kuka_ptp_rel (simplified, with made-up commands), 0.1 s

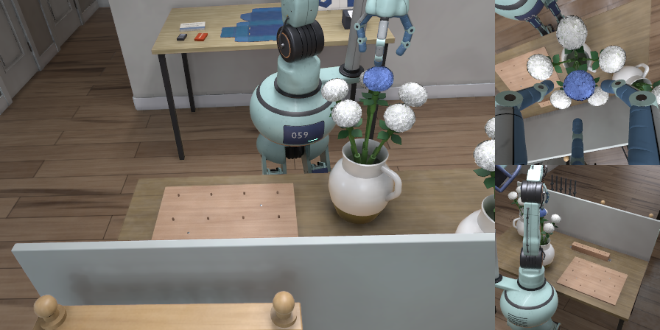R joints -18 -7 98 -3 80 -15, 358 101 512, 3 -1 -100, 84 55 2, 81, tips 0 -49 146, 42 24 147, -42 25 146. Torso joints 285. Base. Camera 1233 -304 930, -78 6 -63, 13 99 -6

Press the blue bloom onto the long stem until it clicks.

PTP_REL {A1 0.00, A2 -0.04, A3 -0.84, A4 0.01, A5 0.87, A6 -0.05}
GRIP(89.0)
SET_thumb({thumb_x 0.0, thumb_y -2.6, thumb_z 0.0})
SET_index({index_x 2.2, index_y 1.0, index_z 0.0})
SET_middle({middle_x -2.2, middle_y 0.5, middle_z 0.0})
